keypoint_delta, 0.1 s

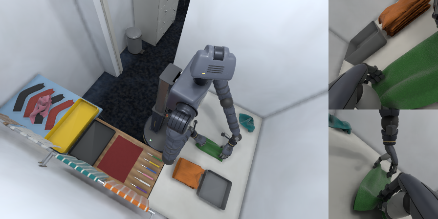R 484 1260 225, 31 94 -15, 83 -34 -43, 1, tips 13 37 124, 22 53 126, 4 53 128, -13 47 122, -28 49 110. L 658 1284 142, -1 100 -3, 40 3 92, 71, tips 15 -3 124, 21 -90 125, 4 -89 125, -12 -91 122, -28 -93 108. Base. Camera 2085, 11 92 38, 99 -12 0

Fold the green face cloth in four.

R500500500504498498496502502t510544473i496472485m501481489r500500500l500500500 L500495500494500486506501513t500492500i500507500m500507500r500506500l500507502 B500500500
